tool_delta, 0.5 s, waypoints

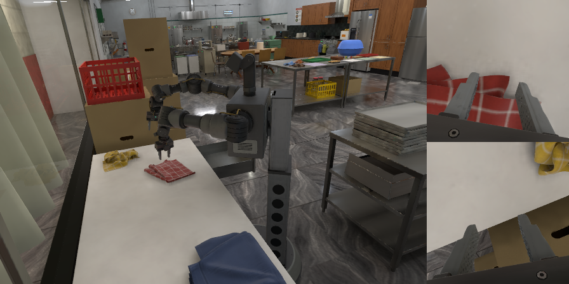R -446 628 1736, -25 95 18, -95 -20 -26, 51. L -360 762 1559, -14 97 20, 84 1 54, 48. Base. Camera 1604, -2 40 92, 100 5 0

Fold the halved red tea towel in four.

R499500500500500501500 L494500525500500498500 B500500500
